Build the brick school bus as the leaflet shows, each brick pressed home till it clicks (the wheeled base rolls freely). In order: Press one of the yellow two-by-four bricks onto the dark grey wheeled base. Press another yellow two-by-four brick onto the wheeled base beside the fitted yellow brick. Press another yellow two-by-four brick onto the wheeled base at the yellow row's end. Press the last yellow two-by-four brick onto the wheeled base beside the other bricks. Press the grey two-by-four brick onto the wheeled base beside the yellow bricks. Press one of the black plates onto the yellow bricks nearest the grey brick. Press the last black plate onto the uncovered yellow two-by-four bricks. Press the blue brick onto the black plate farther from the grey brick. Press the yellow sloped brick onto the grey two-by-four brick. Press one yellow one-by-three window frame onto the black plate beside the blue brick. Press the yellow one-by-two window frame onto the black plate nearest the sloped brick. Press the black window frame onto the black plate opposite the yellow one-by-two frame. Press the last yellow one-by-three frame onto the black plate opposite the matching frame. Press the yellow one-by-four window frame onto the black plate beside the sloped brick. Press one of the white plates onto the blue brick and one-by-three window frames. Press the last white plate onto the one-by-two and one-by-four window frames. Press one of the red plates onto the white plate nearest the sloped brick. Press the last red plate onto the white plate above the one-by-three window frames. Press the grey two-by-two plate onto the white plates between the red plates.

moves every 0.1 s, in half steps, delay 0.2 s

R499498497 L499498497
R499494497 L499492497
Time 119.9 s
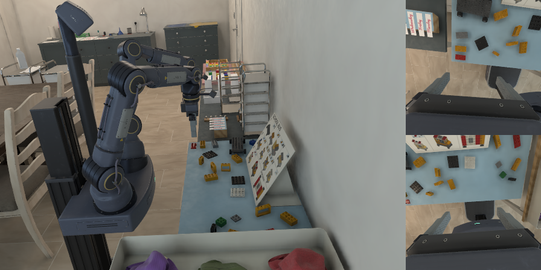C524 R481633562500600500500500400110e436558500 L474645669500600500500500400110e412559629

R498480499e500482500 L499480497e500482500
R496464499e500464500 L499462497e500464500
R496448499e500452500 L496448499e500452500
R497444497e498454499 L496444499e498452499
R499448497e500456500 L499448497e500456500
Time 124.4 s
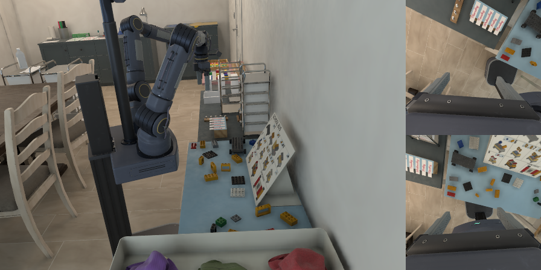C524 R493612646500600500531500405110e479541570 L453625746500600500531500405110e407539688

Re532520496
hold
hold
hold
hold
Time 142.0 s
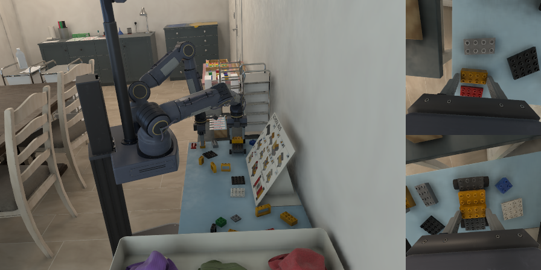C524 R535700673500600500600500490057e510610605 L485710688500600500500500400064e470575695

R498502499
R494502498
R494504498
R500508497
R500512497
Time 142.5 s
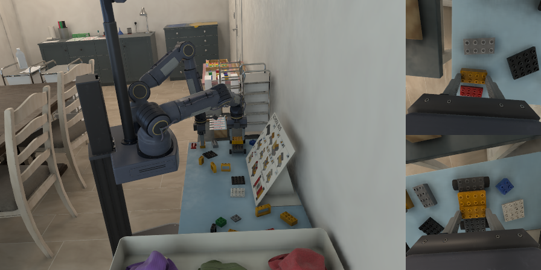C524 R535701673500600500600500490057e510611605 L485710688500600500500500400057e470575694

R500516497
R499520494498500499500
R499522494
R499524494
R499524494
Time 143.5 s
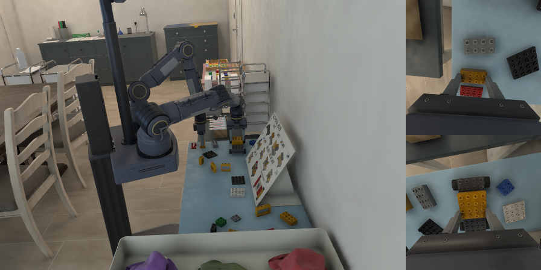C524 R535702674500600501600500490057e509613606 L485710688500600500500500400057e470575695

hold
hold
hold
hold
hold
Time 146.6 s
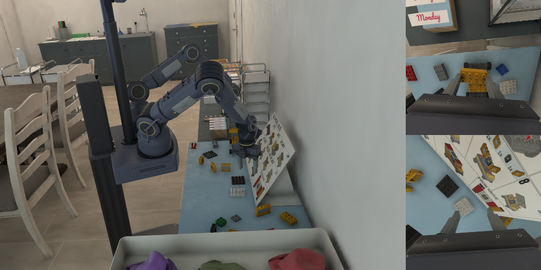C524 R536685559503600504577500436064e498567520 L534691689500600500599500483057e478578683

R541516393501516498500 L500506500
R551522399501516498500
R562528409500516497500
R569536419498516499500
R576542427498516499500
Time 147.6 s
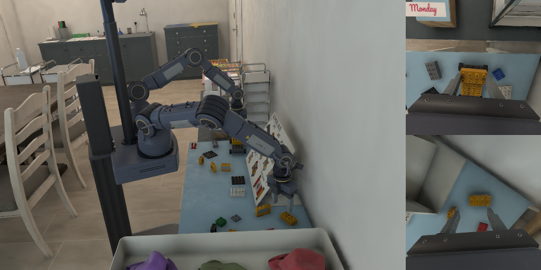C524 R564701512505600504557501418064e500592503 L537695689500600500600500491057e481582682

hold
R499498502
hold
R497498500500502500500
hold
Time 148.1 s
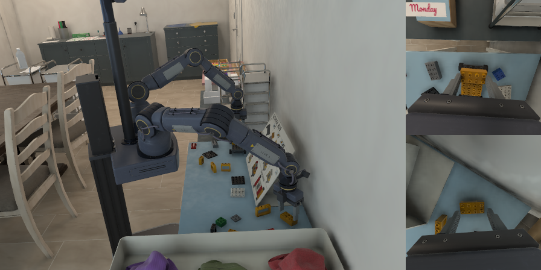C524 R568707510506600504555500416064e503599504 L537695689500600500600500491057e481582683

L498500503
hold
L498498503
hold
hold
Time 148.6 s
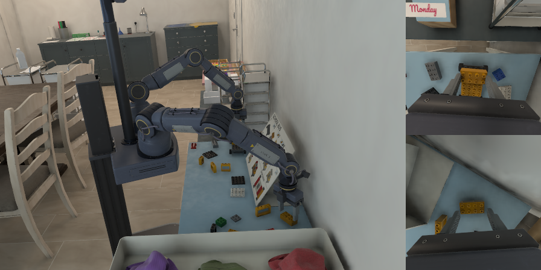C524 R568707510506600504554500416064e503599504 L537695690500600500600500491057e481582683

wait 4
R502506507500504500500 L496506502
R506516509500506500500 L496514502
R506518509 L497522500
R502510504498502499482 L498520499
R499504502 L497518498
L497514498
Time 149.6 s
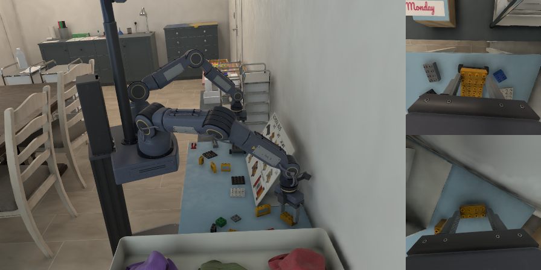C524 R569710511506600504552500415064e505601505 L537698690500600500600500491057e481584683

L498512499
L500506500
L497504500
L492502501
L493506500
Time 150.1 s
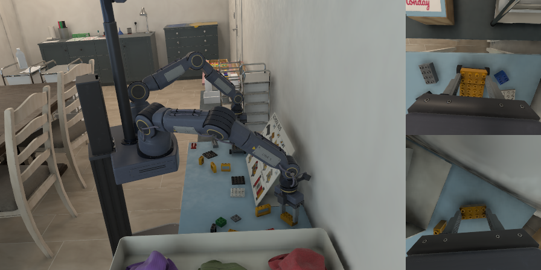C524 R569710511506600503552500414057e505601505 L537701689500600500600500491057e483586682

L496510502
L497514500
L497520500
L497524500
R499498502 L497526500
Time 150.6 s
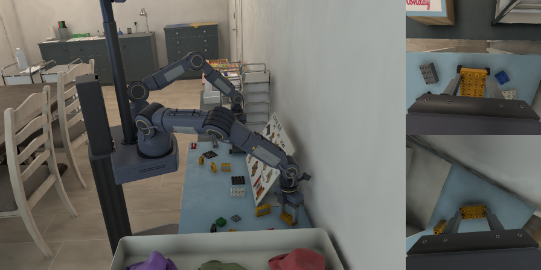C524 R569710511506600503552500414057e505601505 L537702689500600500600500491057e483587682

L497524500
L497526500
hold
hold
L497526498
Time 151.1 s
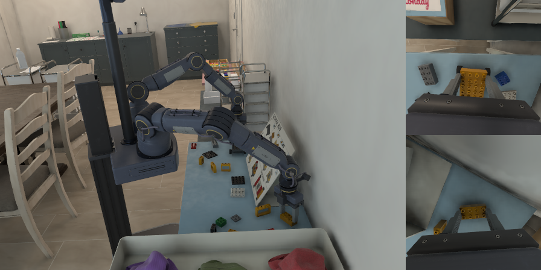C524 R569710511506600504552500414057e505602506 L537702689500600500600500491057e483588683

hold
hold
hold
R500496503
R499496504
hold
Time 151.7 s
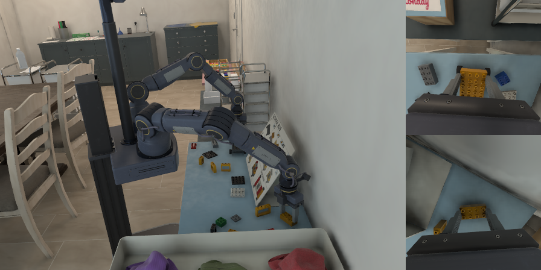C524 R569710511506600503552500414057e505602506 L537702689500600500600500491057e483588683

hold
hold
L497512498
L497502498498500499510
R499498502 L498500499498500499507
L497498500
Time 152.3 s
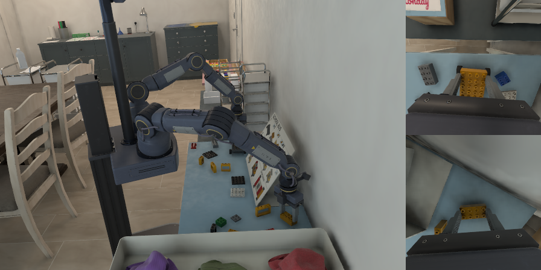C524 R569710512506600503552500414057e505602506 L537702689500600500600500491057e483588682

hold
hold
hold
hold
hold
R496482502e495496494 L497484500
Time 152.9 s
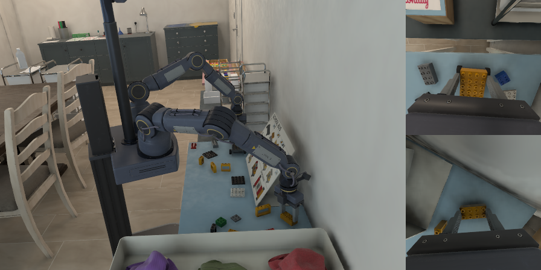C524 R569710512506600503552500414057e505601505 L537702689500600500600500491064e483587683

R486462505500498500500 L494468501500504500500
R463442513500492500500 L483462500500518500500
R437432526500486500500 L471468499503530500500
R420436538500482500500 L466482500503538500500
R413442548500480500500 L464490498503540500500
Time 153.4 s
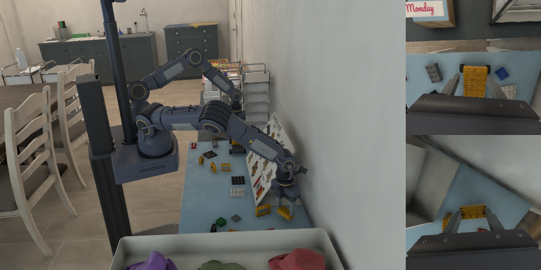C524 R565702514506600504555500416057e502595504 L535697689500600500599500483064e481582683

R415450562502478501500 L461498499501542498500
R423456572502480501500 L461500499501540498500
R430462585502480501500 L463502500503540500500
R442468594500480500500e493460530 L464504498503540500500
R452476603500480500500 L462504497501542498500
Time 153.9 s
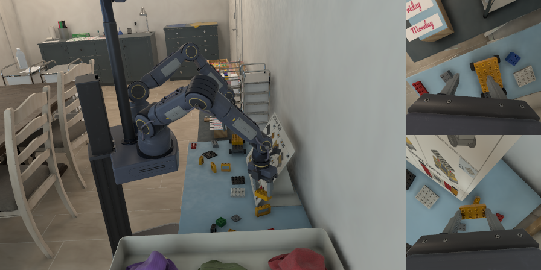C524 R545689528506600505568500427057e492574505 L526695688502600502587500450064e476576686

R460480609500480500500 L461506499500542500500
R470486609500482500500 L463506500501540498500
R477490612500482500500 L464508498501540498500
R482494613502482501500 L462506497501540498500
R485496613502482501500e542512551 L462508497501540498500
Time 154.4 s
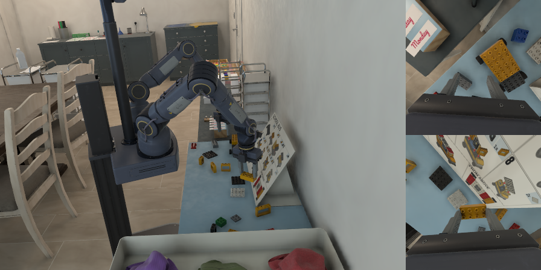C524 R534684555505600505580499440057e493566515 L517697688503600503563500422064e472573689

R489496613500484500500e544518555 L462510497501540498500
R492498616500484500500 L462512497501542498500
R497500616500482500500 L464518498501542498500
R497502616500482500500 L464524498501540498500
R498502615501484498500 L471532499501528498500
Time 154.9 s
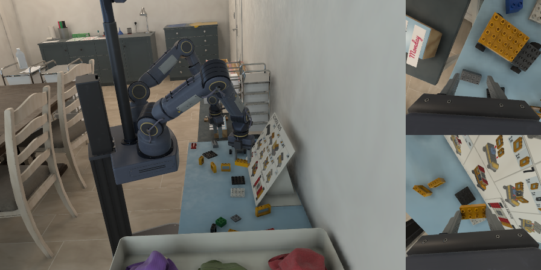C524 R532683584503600506588500452057e504568529 L508699687506600502531500405064e469571692

R499502613501484498500 L481534499500518500500
R501504610500484500500 L492522497500508500500
R502506613500484500500e531542577
R502506616501484498500e528546580 L498498499
R503506611501484498500 Le496504512
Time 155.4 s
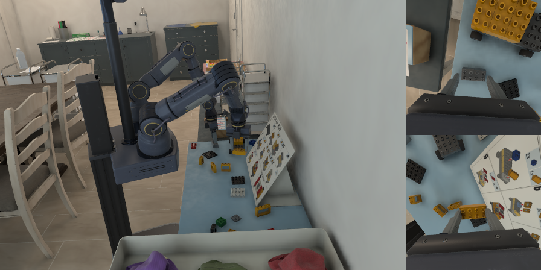C524 R532684613502600506594500466057e513574549 L503706687507600501512500401064e471575693

R503508611501484498500
R503510611500484500500 L497500500
R505510612500484500500
R506512611503484500500
R505520602503486500500
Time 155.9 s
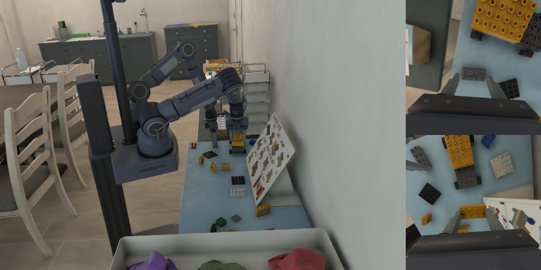C524 R533687642501600506598500480057e518585571 L503706687507600501513500401064e471575694

R503526591501488498500
R503530564501490498500
R501528536
R502518511
R499506502500500500500
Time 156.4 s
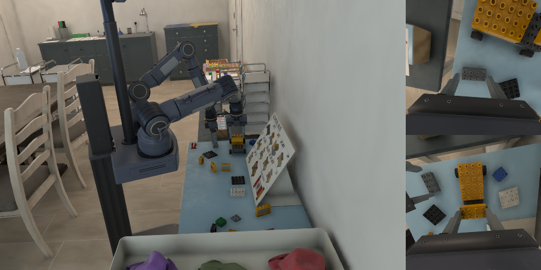C524 R534693664501600507600500491057e516598592 L503706687507600501513500401064e471575694

hold
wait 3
R498500496 L500498497
R499500494 L501498496
hold
hold
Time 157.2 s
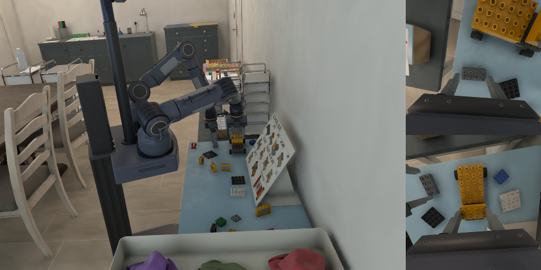C524 R534695665501600507600500491057e515601593 L503706687507600501513500401064e471575694

R497498498
hold
hold
hold
hold
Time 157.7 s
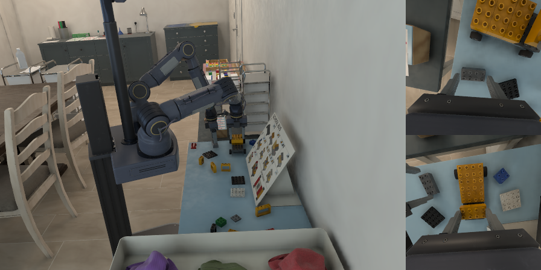C524 R534695665501600507600500491057e516601593 L503706687507600501513500401064e471575694

hold
R498506499e503514500 L498510499
R498514499 L498520499
R500520497 L497520498
R500520500 L498512499500500500482
R499518502 L498506499
R499514502
R500510500
